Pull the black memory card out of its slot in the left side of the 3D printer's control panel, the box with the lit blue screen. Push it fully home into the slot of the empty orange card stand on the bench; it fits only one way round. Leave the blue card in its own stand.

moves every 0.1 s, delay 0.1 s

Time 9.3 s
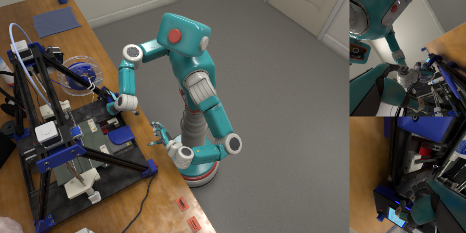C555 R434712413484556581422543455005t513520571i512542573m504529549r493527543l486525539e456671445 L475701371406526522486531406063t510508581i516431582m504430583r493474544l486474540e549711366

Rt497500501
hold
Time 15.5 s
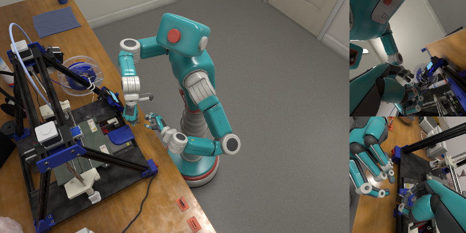C555 R460701387509597521475523406000t512527572i512536573m504529546r493527540l487524538e454667450 L471701385406526522486531406016t510482582i516456583m504456583r493474544l486474540e548712366

L493501502497504502500
L490502502496505502500
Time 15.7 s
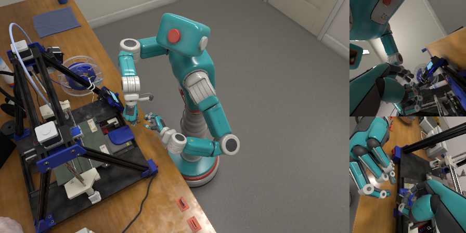C555 R460701387509597521475523406000t512527572i512536573m504529546r493527540l487524538e454667450 L469701386406525525483529406016t510482582i516456583m504456583r493474544l486474540e546712365

L488503502496505502500
L488503503497504502500
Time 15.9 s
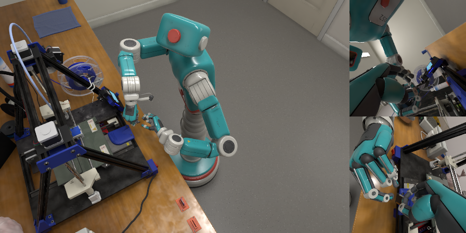C555 R460701387509597521475523406000t512527572i512536573m504529546r493527540l487524538e454667450 L466702386407524528479526406016t510482582i516456583m504456583r493474544l486474540e543711363

L491502503498503501500
L493501503498502501500
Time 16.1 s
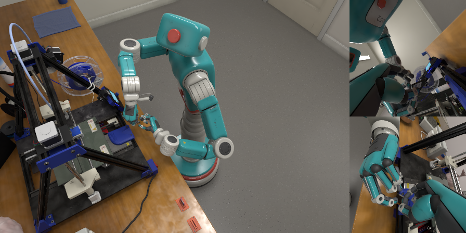C555 R460701387509597521475523406000t512527572i512536573m504529546r493527540l487524538e454667450 L464703386407523530476524406016t510482582i516456583m504456583r493474544l486474540e540711362

L496500503
L498500502
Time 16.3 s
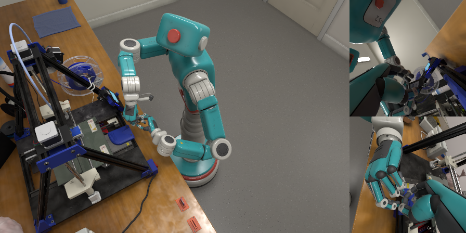C555 R460701387509597521475523406000t512527572i512536573m504529546r493527540l487524538e454667450 L462703387407523530475523406016t510482582i516456583m504456583r493474544l486474540e539711361

hold
hold
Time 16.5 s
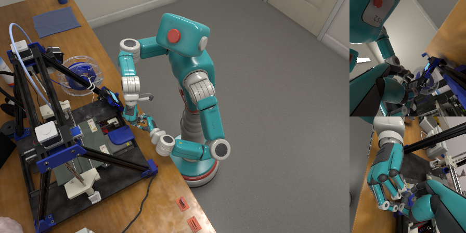C555 R460701387509597521475523406000t512527572i512536573m504529546r493527540l487524538e454667450 L462703387407523530475523406016t510482582i516456583m504456583r493474544l486474540e539711361

hold
Lt502487498i499504500m499506499
Li498509497m499507498
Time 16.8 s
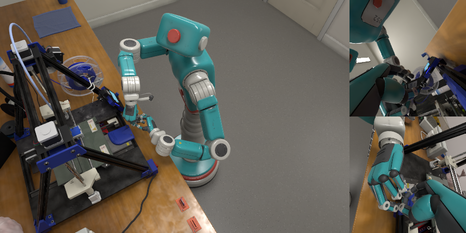C555 R460701387509597521475523406000t512527572i512536573m504529546r493527540l487524538e454667450 L462703387407523530475523406013t510480582i515457583m503457583r493474544l486474540e539711361

Lt502488498m499507498
Lt501493498i499508497m500507498
